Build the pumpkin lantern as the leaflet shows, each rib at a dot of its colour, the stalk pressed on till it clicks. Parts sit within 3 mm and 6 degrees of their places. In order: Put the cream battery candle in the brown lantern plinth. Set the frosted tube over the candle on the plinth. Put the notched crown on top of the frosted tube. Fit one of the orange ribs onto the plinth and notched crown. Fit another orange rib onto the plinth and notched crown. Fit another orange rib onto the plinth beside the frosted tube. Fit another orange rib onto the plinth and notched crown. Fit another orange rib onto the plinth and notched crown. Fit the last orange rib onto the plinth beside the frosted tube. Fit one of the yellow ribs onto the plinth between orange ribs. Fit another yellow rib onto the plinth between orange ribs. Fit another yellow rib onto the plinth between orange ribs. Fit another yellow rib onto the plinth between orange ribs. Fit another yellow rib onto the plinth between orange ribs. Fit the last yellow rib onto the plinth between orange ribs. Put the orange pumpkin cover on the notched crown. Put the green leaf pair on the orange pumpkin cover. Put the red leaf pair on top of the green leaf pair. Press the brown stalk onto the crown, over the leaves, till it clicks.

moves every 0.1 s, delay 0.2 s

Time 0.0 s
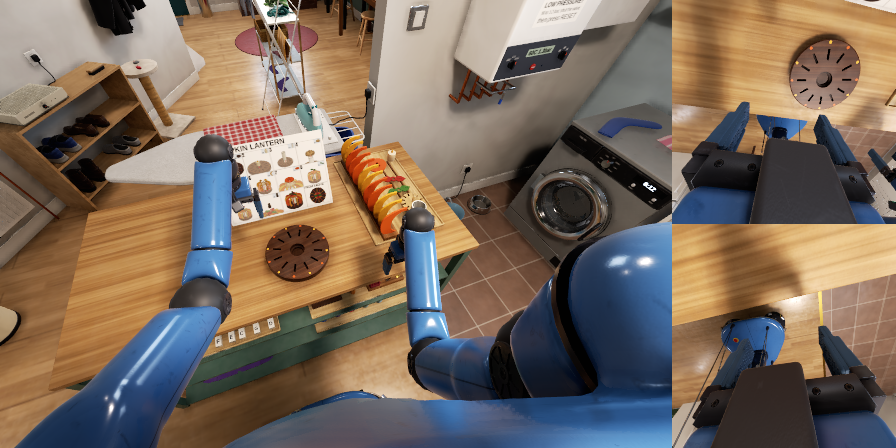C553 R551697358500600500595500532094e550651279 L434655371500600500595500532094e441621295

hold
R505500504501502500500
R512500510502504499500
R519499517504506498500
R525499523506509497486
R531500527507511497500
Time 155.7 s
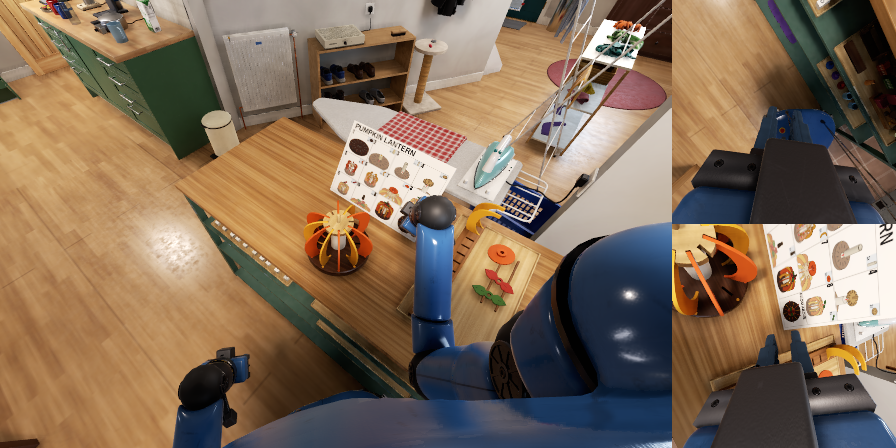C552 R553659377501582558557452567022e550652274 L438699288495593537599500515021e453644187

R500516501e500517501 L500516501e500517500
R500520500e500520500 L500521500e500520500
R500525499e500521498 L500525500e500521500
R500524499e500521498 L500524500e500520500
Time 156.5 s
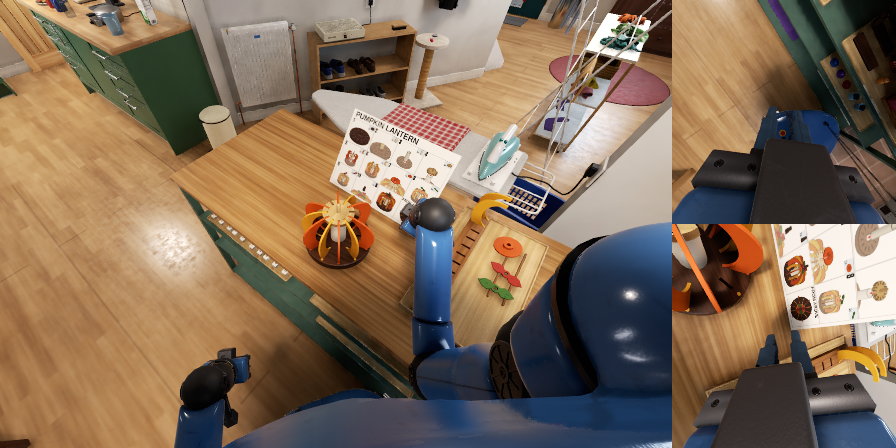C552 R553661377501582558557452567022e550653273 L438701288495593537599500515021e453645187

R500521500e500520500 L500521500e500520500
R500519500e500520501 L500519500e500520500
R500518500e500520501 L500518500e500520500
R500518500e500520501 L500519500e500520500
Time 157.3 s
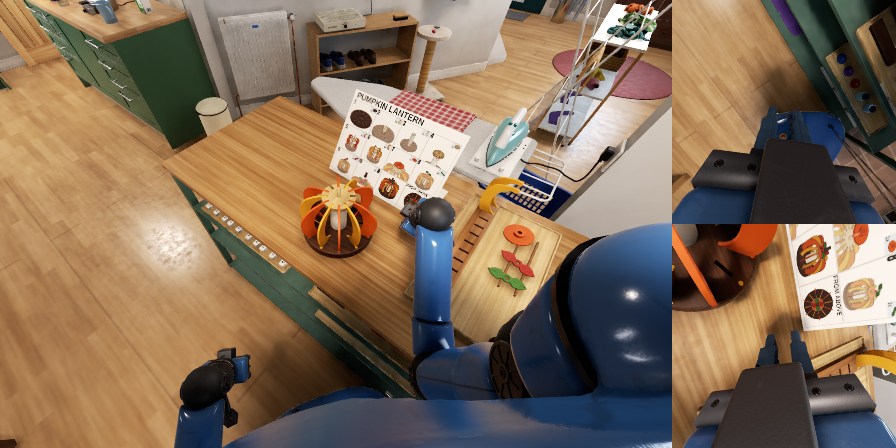C553 R553661377501582558557452567022e550653273 L438701288495593537599500515021e453645187

R500519500e500520500 L500519499e500520499
R500516500e500520502 L500516500e500520500
R500511500e500517503 L500511500e500517500
R500505500e500509502 L500505500e500509500
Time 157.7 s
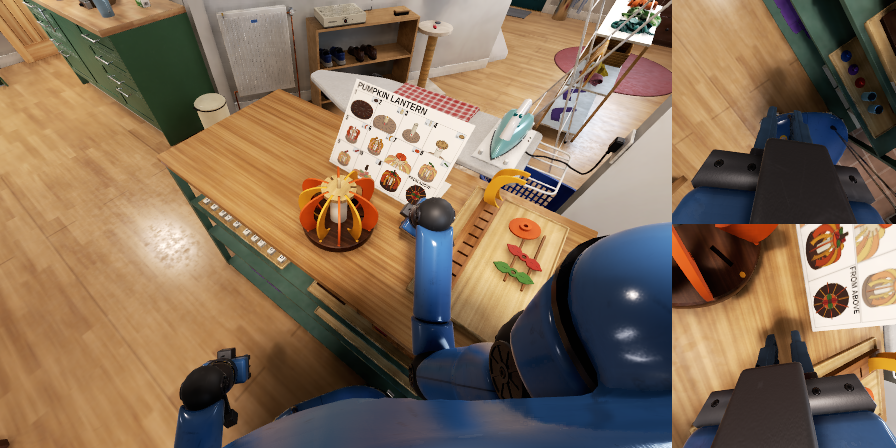C553 R553661377501582558557452567022e550653274 L438700287495593537599500515021e453645187

L500502500
hold
hold
R510497505498500500500
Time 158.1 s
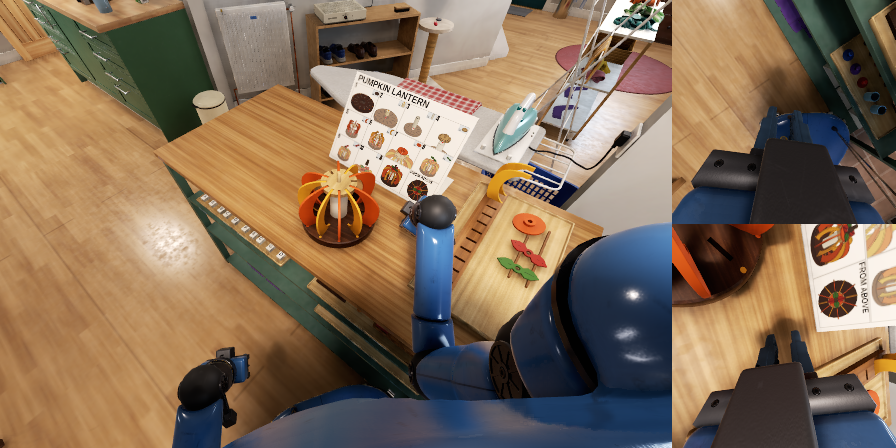C553 R553659377501582558557452567022e550652274 L438699288495593537599500515021e454644187

R522492511496500500500
R533489517495501500500
R540486521494501500500
R545483523492501500500
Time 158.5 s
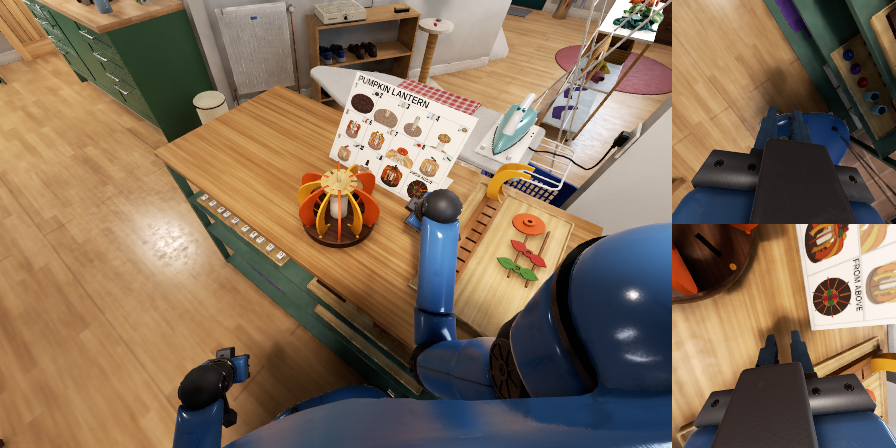C552 R559657381501584554557455568022e553650284 L438699288495593537599500515021e454644187

R549481524491501499500
R552479525490501499500
R554478525490501500500
R554478524489501500500
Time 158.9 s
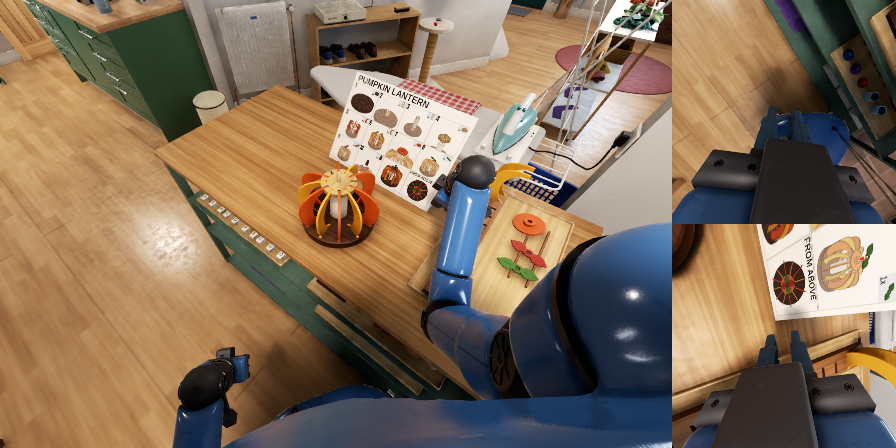C553 R580649391503590544558463573022e563640305 L438699288495593537599500515021e454644187

R553478522488502500500
R551477520488502500500
R547477517488501501500
R541479511487501501500
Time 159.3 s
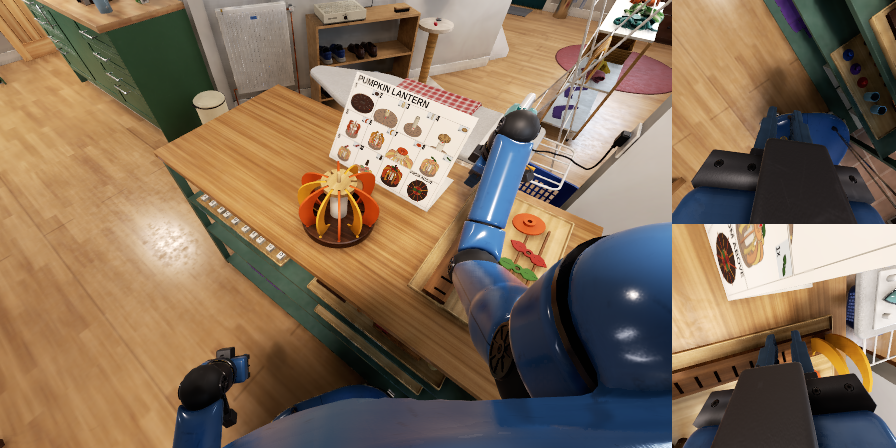C553 R603640402503596527560477577022e577620325 L438699288495593537599500515021e453644187

R535481506487501501500
R527486503489500501500
R520492500491500501500
R510502499
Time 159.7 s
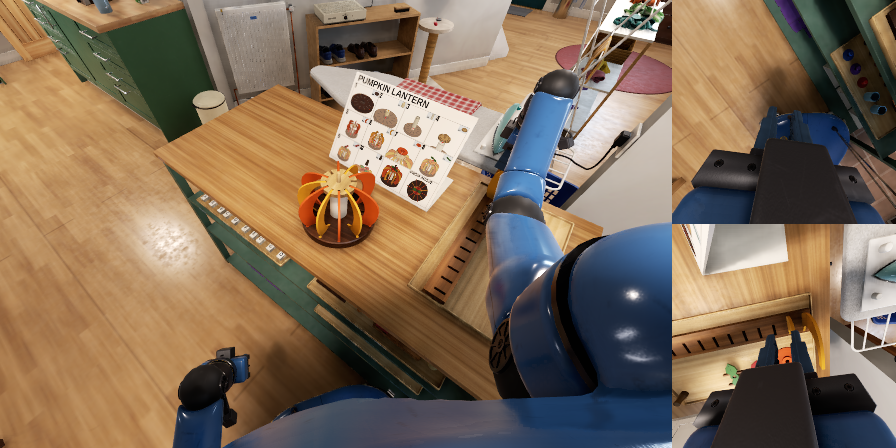C553 R621631407501600507561494579022e588595336 L438699288495593537599500515021e453644187

R502509500499500500500
R500511501
R500507501
R500504500
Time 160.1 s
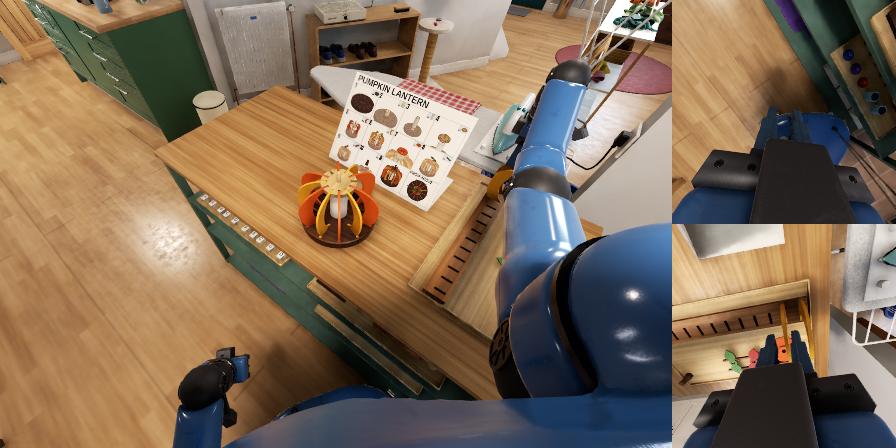C552 R625632407500600500560500580022e589590337 L438699288495593537599500515021e453644187

hold
hold
hold
hold
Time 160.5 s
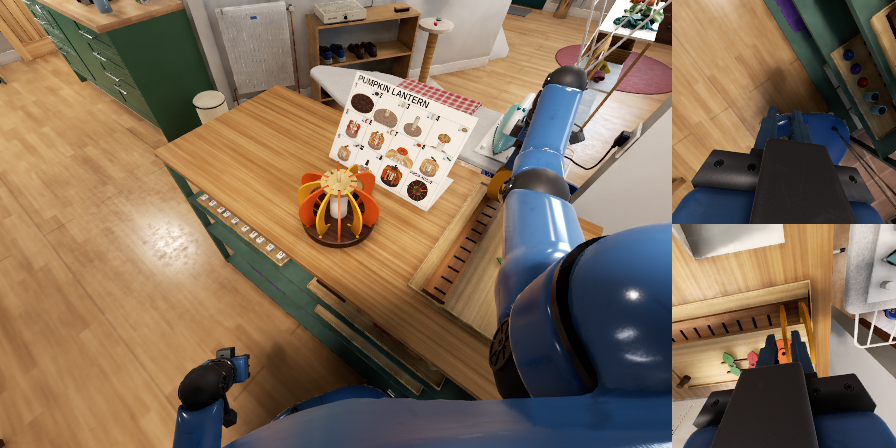C553 R625634407500600501560500580022e589591337 L438699288495593537599500515021e453644187

hold
R499499500
R498499500
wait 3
R502500499499501499500
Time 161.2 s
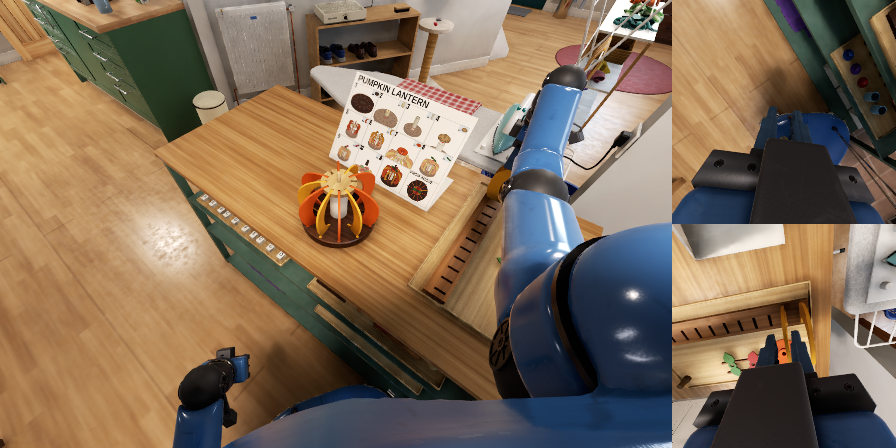C553 R624634407500600501560500580022e589591337 L438699288495593537599500515021e454644187

R504501498
R503505499
R502511499
R501520499
R500527500
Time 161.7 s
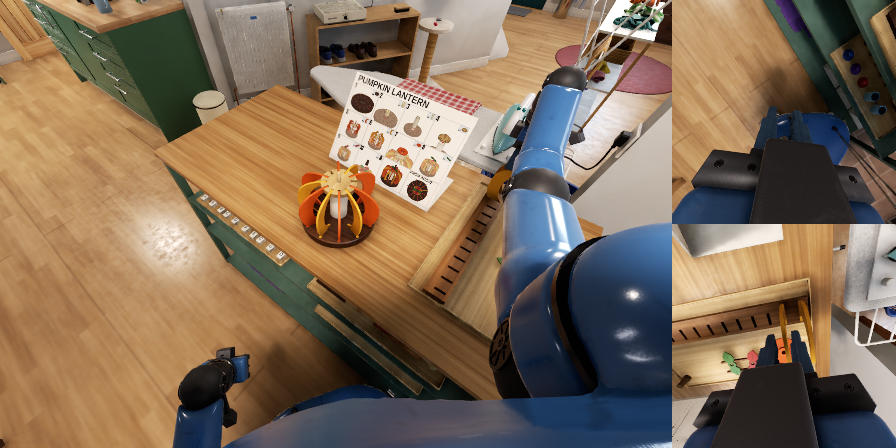C553 R625635407501600500561500579022e589591337 L438699288495593537599500515021e453644187

R499528500
R499524500
R500516500
R500509500
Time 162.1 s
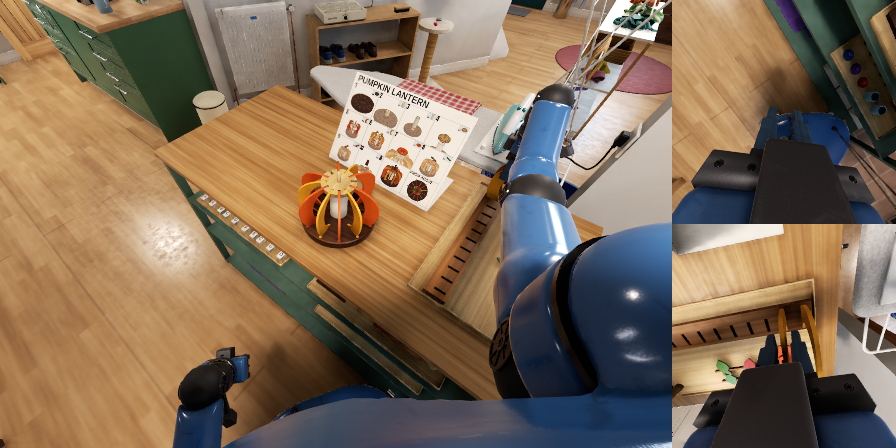C553 R625647407500600499561500579022e588594336 L438699288495593537599500515021e453644187

R500504500
hold
hold
R500499500500500500478
